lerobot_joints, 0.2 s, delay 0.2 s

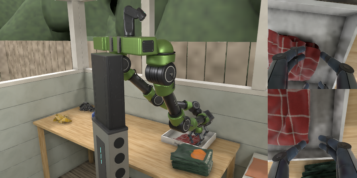R joints -14 24 63 41 -93 81, 562 -25 851, -1 2 -100, 38 -93 -2, 32, tips 0 -25 145, 12 24 147, -12 24 146. L joints -12 38 41 37 -60 110, 681 42 855, -1 2 -100, 38 -93 -2, 37, tips 0 28 145, 12 -26 147, -12 -26 146. Torso joints 717. Base. Camera -587 -1102 1659, 49 84 -25, 86 -51 -2
{"right_j1.pos": -14.0, "right_j2.pos": 23.5, "right_j3.pos": 63.1, "right_j4.pos": 40.7, "right_j5.pos": -92.7, "right_j6.pos": 81.4, "right_grip.pos": 25, "right_thumb_x.pos": 0.0, "right_thumb_y.pos": -24.6, "right_thumb_z.pos": 145.3, "right_index_x.pos": 11.5, "right_index_y.pos": 23.9, "right_index_z.pos": 146.7, "right_middle_x.pos": -11.5, "right_middle_y.pos": 24.3, "right_middle_z.pos": 146.1, "left_j1.pos": -11.6, "left_j2.pos": 37.7, "left_j3.pos": 40.6, "left_j4.pos": 36.9, "left_j5.pos": -60.0, "left_j6.pos": 110.1, "left_grip.pos": 29, "left_thumb_x.pos": 0.0, "left_thumb_y.pos": 27.9, "left_thumb_z.pos": 145.3, "left_index_x.pos": 11.5, "left_index_y.pos": -26.1, "left_index_z.pos": 146.7, "left_middle_x.pos": -11.5, "left_middle_y.pos": -26.2, "left_middle_z.pos": 146.4, "t1.pos": 717.5, "forward.pos": 0.0, "left.pos": 0.0, "turn_left.pos": 0.0}

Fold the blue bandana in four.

{"right_j1.pos": -16.5, "right_j2.pos": 22.0, "right_j3.pos": 75.8, "right_j4.pos": 37.1, "right_j5.pos": -99.5, "right_j6.pos": 90.0, "right_grip.pos": 25, "right_thumb_x.pos": 0.0, "right_thumb_y.pos": -24.8, "right_thumb_z.pos": 145.4, "right_index_x.pos": 11.5, "right_index_y.pos": 23.3, "right_index_z.pos": 146.7, "right_middle_x.pos": -11.5, "right_middle_y.pos": 24.4, "right_middle_z.pos": 146.1, "left_j1.pos": -11.2, "left_j2.pos": 34.2, "left_j3.pos": 55.2, "left_j4.pos": 38.2, "left_j5.pos": -67.3, "left_j6.pos": 115.2, "left_grip.pos": 29, "left_thumb_x.pos": 0.0, "left_thumb_y.pos": 27.9, "left_thumb_z.pos": 145.2, "left_index_x.pos": 11.5, "left_index_y.pos": -26.0, "left_index_z.pos": 146.7, "left_middle_x.pos": -11.5, "left_middle_y.pos": -26.0, "left_middle_z.pos": 146.2, "t1.pos": 717.5, "forward.pos": 0.0, "left.pos": 0.0, "turn_left.pos": 0.0}
